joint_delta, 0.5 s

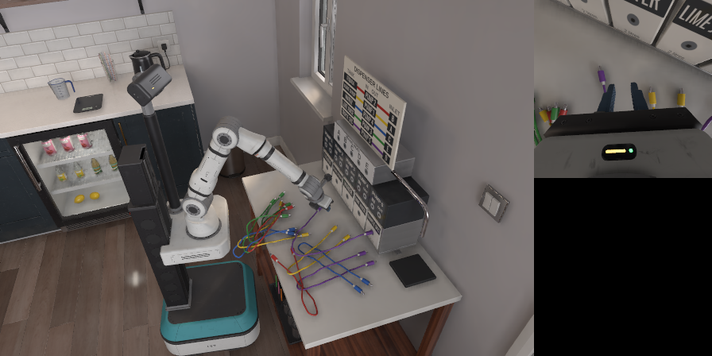R joints 18 22 111 42 39 -90, 602 -77 861, 38 33 -87, 65 -76 0, 28. Torso joints 347. Base. Camera 279 -1244 1997, 6 78 -63, 99 -12 -6

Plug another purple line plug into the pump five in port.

R472479549520505430500
